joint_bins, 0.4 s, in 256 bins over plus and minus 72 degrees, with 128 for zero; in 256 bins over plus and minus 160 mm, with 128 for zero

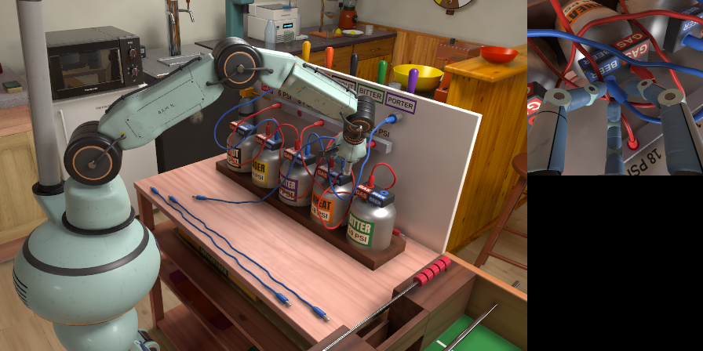R joints 26 49 66 42 57 -93, 661 -173 240, 37 41 -84, 60 58 55, 24, tips 0 -20 146, 20 12 147, -15 7 145. Torso joints 311. Base. Camera -305 -945 844, 57 67 -47, 78 -63 3

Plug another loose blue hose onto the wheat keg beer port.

120 128 116 97 133 157 61 128 131 127 128 128 128 126 130 129 128 128 128 128
